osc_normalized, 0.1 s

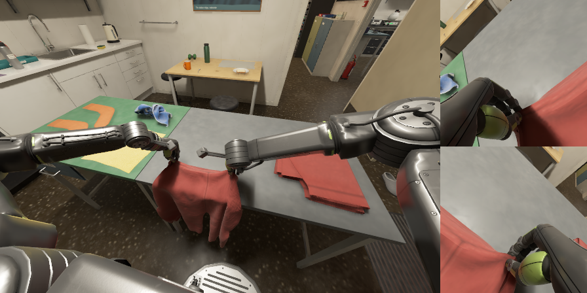R 450 72 853, -8 0 -100, 99 11 -8, 0, tips 18 47 121, 21 60 127, 5 53 124, -13 50 122, -27 52 109. L 450 325 852, -8 0 -100, -99 8 8, 0, tips 18 -47 121, 23 -58 126, 3 -51 123, -12 -50 122, -28 -52 109. Base. Head 15 44. Camera 101 24 1331, 70 19 -69, 26 -97 0

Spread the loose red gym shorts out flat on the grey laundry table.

[0.073, 0.002, 0.000, 0.001, -0.010, 0.001, 1.00, 0.000, 0.000, 0.000, 0.000, 0.000, 0.000, 0.000, 0.000, 0.000, 0.000, 0.000, 0.000, 0.000, 0.000, 0.000, 0.073, 0.002, 0.000, 0.005, -0.011, -0.002, 1.00, 0.000, 0.000, 0.000, 0.000, 0.000, 0.000, 0.000, 0.000, 0.000, 0.000, 0.000, 0.000, 0.000, 0.000, 0.000, 0.000, 0.000, 0.000, 0.000, 0.000]
